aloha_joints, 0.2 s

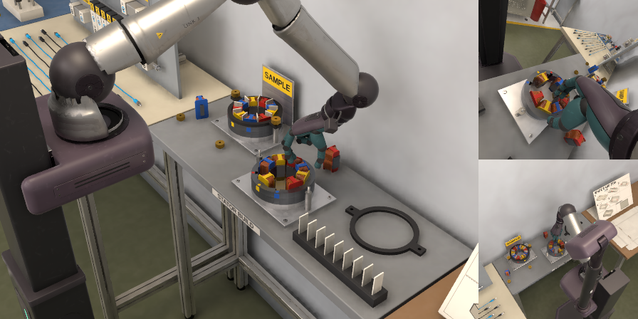R joints 11 69 -15 70 -141 -77 21, 524 -94 957, 0 0 -100, -47 88 0, 49, tips 15 14 124, 23 79 126, 6 79 125, -10 40 65, -22 39 60. Torso joints 882. Base. Camera -268 -969 1806, 46 67 -58, 81 -58 -2
[0.187, 1.211, -0.263, 1.217, -2.458, -1.339, 0.363, 0.51, 0.015, 0.014, 0.124, 0.023, 0.079, 0.126, 0.006, 0.079, 0.125, -0.010, 0.040, 0.065, -0.022, 0.039, 0.060, 0.882, 0.000, 0.000, 0.000]

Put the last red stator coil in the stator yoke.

[0.198, 1.214, -0.233, 1.126, -2.357, -1.314, 0.562, 0.51, 0.015, 0.014, 0.124, 0.023, 0.079, 0.126, 0.006, 0.079, 0.125, -0.010, 0.040, 0.066, -0.021, 0.039, 0.060, 0.881, 0.000, 0.000, 0.000]
